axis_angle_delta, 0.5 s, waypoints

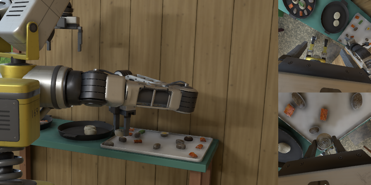R 366 -268 60, 0 0 -100, -71 -70 0, 50. L 402 -31 372, 0 0 -100, 0 -100 0, 110. Base. Camera -944 -415 422, 99 6 -16, 7 -100 3

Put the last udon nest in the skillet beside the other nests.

right position: 11.5 16.4 0.0; rotation: -0.01 0.01 -1.00 19.9; gripper: 4.9
left position: 0.0 0.0 0.0
base: 0.0 0.0 0.0
